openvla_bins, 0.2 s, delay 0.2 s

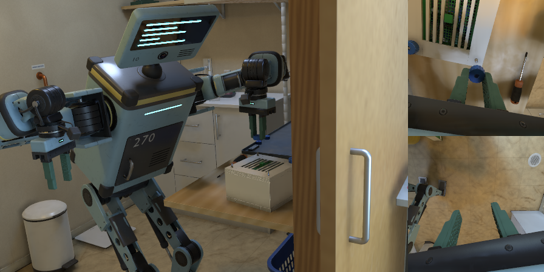R -371 114 1120, 7 96 26, -34 27 -90, 50. L 174 -4 1399, 7 96 27, -72 -13 68, 24. Base. Camera 542, -7 -96 -26

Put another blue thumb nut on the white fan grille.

128 128 128 128 128 128 117 128 129 128 128 128 128 1 128 128 128
